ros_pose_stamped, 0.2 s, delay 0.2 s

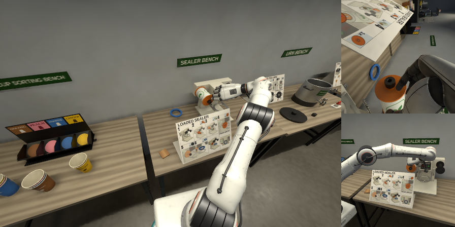R 720 -377 278, 77 9 -63, -12 99 0, 33, tips 21 26 176, 22 99 177, 9 62 105, -14 57 94, -30 55 84. Base. Camera 24 135 829, 72 -15 -67, -21 -98 0
pose: {position: {x: 0.7199, y: -0.3772, z: 0.2784}, orientation: {x: -0.055, y: 0.902, z: 0.026, w: 0.428}}
gripper: {position: 0.0329}
thumb: {thumb_x: 0.0214, thumb_y: 0.0262, thumb_z: 0.1764}
index: {index_x: 0.0218, index_y: 0.0989, index_z: 0.1767}
middle: {middle_x: 0.0089, middle_y: 0.0619, middle_z: 0.1052}
ring: {ring_x: -0.0139, ring_y: 0.0569, ring_z: 0.0935}
little: {little_x: -0.0303, little_y: 0.0553, little_z: 0.0844}
base: {forward: 0.0000, left: 0.0000, turn_left: 0.000}

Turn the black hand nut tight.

pose: {position: {x: 0.7158, y: -0.3326, z: 0.2519}, orientation: {x: -0.056, y: 0.902, z: 0.023, w: 0.428}}
gripper: {position: 0.0355}
thumb: {thumb_x: 0.0213, thumb_y: 0.0259, thumb_z: 0.1764}
index: {index_x: 0.0211, index_y: 0.1051, index_z: 0.1778}
middle: {middle_x: 0.0088, middle_y: 0.0621, middle_z: 0.1049}
ring: {ring_x: -0.0140, ring_y: 0.0571, ring_z: 0.0929}
little: {little_x: -0.0299, little_y: 0.0553, little_z: 0.0842}
base: {forward: 0.0000, left: 0.0001, turn_left: 0.001}
